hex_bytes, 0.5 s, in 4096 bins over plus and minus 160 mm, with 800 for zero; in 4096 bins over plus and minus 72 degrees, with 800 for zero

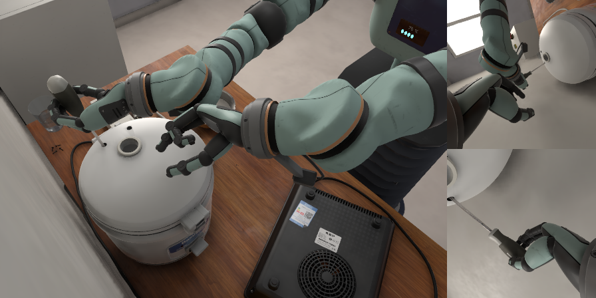R -240 386 381, -83 10 55, -54 12 -83, 23, tips 13 20 104, 20 56 106, 5 56 105. L -66 351 247, -81 47 -36, 41 0 -91, 15, tips 13 -20 104, 13 -59 105, 5 -37 62. Camera 778, 1 80 59, 100 -1 0

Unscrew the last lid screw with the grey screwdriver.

8037FF807801800800E518008008008008008008008008008007FD801801800800D00800800800800800800800800800
